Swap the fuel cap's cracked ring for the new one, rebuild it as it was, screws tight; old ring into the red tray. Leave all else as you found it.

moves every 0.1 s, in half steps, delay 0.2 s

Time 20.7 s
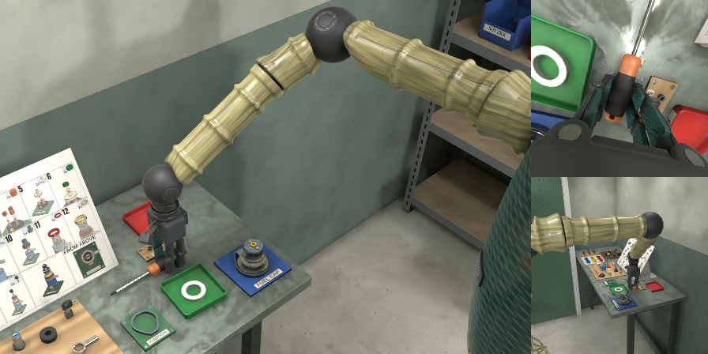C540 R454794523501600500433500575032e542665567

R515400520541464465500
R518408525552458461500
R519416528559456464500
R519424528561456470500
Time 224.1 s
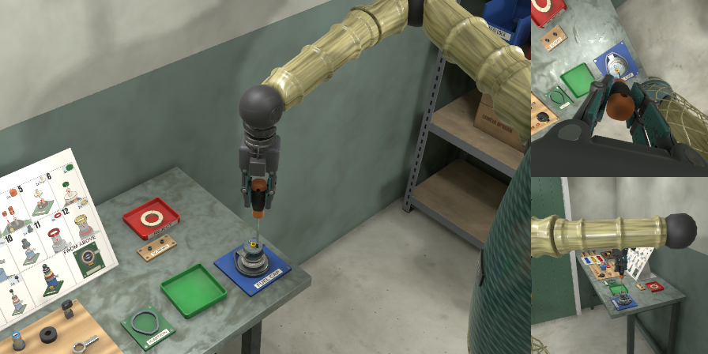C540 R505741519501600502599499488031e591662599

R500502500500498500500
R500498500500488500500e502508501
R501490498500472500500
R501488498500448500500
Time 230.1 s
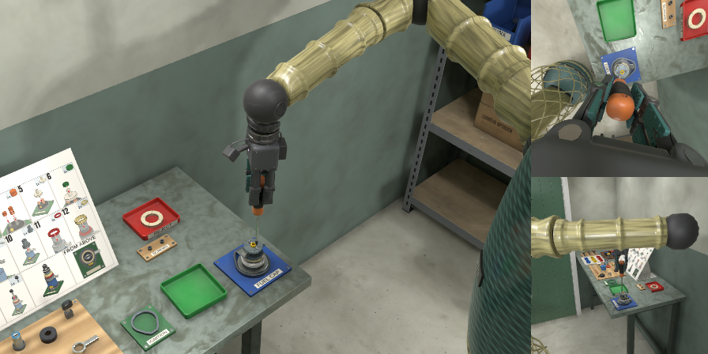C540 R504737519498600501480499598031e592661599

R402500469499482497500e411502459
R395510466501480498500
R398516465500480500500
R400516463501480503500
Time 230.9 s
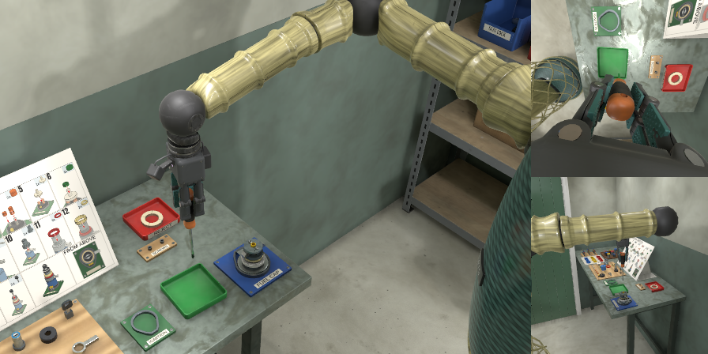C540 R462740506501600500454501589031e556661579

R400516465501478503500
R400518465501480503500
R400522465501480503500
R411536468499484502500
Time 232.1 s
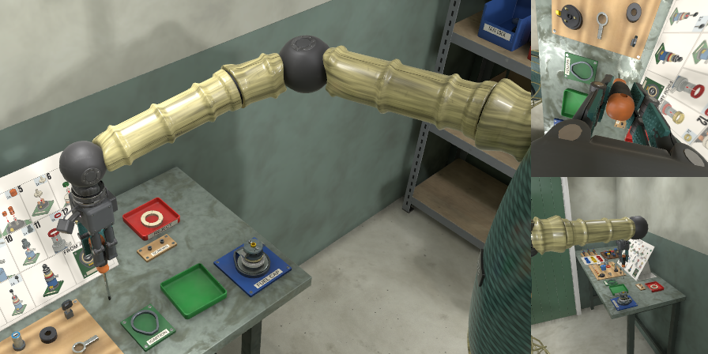C540 R423760494500600500433500575031e527675548

R561522555
R569536562
R566548559
R559558554
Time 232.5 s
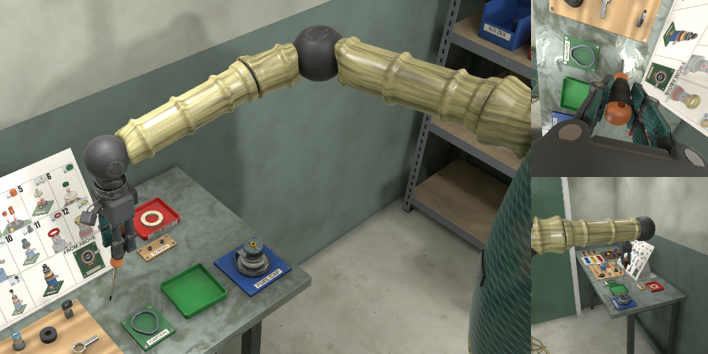C540 R434763504499600500433499575031e537674561

R555562550
R549566543
R541572535e529536523
R532568527
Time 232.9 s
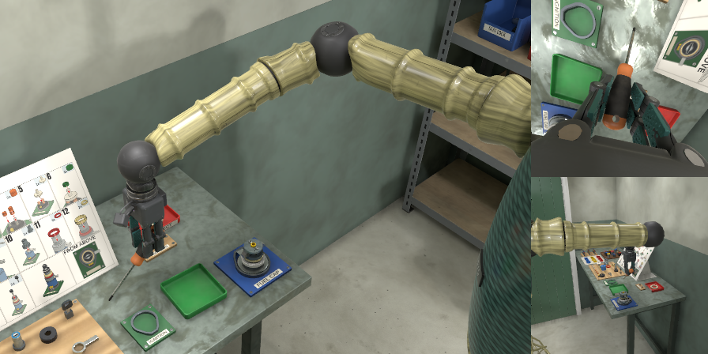C540 R448779516500600500433500575031e546679570

R519554517
R513544510
R509540508
R508536506
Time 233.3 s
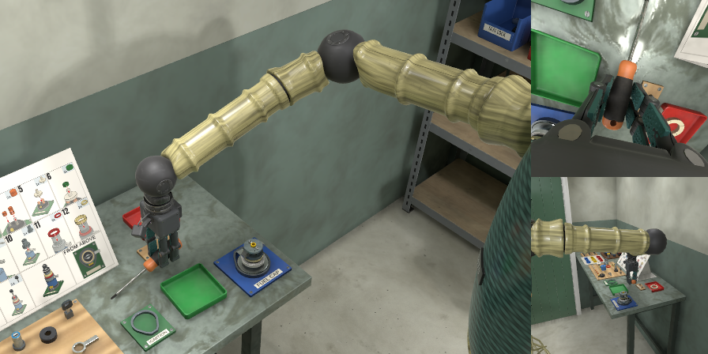C540 R452790519500600500433500575031e549685572

R505530504500500500519
R502518501
hold
R501500498
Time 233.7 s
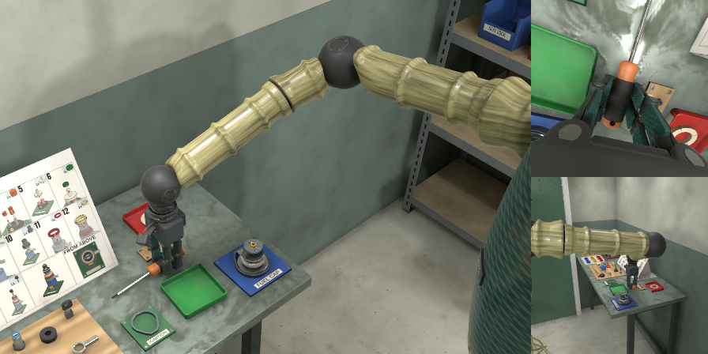C540 R453796521500600500433500575047e550688572

hold
hold
R500480500
R501456498
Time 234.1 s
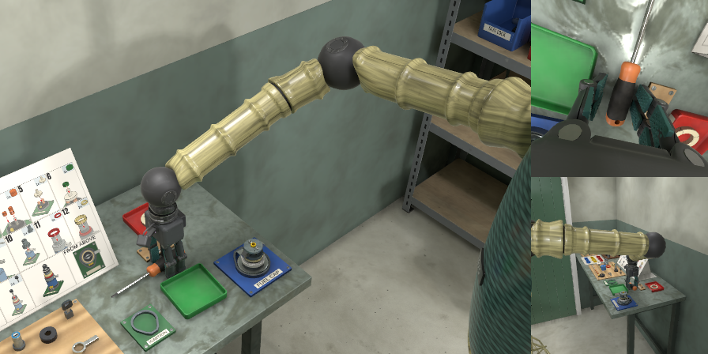C540 R453796520500600500433500575050e550688572

R501424498e512466518
R501402498500500500540e512460518
R501388498501500498540e514448519
R500388500501500498540e511446516
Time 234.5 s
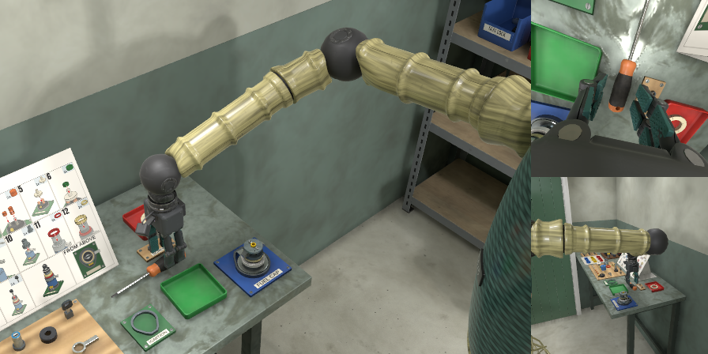C540 R453782520500600500433500575051e552681575

R501398498501500498540e512454514
R499406497500500500520
R498432499
R498458499
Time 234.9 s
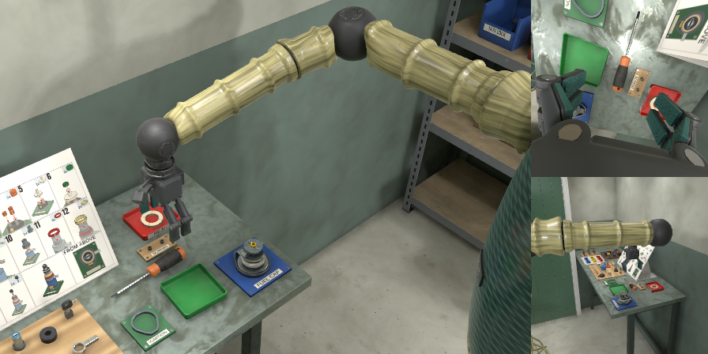C540 R453759520500600500433499575112e554671578

R498482499
hold
hold
hold
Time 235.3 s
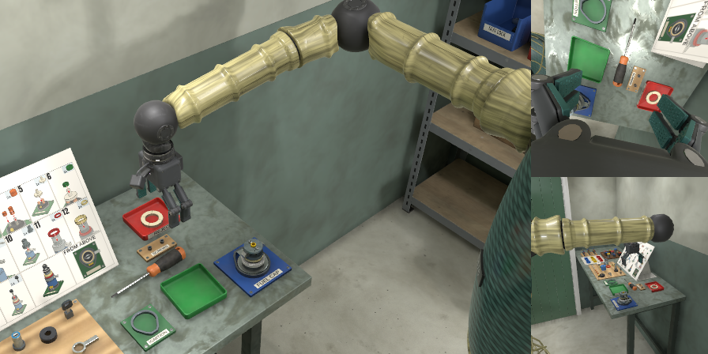C540 R452754520500600500433500575112e555668578

R501500498
hold
hold
hold
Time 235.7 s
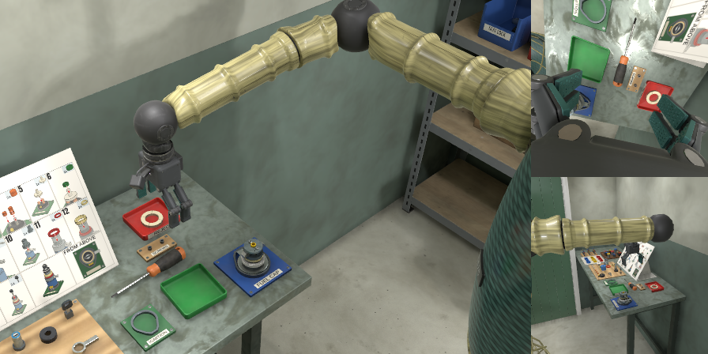C540 R453754520500600500433500575112e555668578

hold
hold
hold
hold
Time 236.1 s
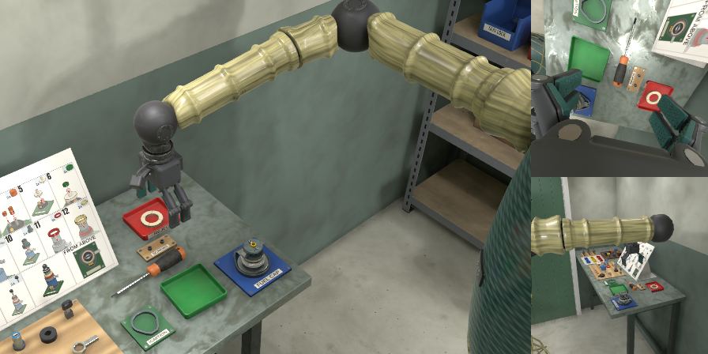C540 R453754520500600500433500575112e555668578

done
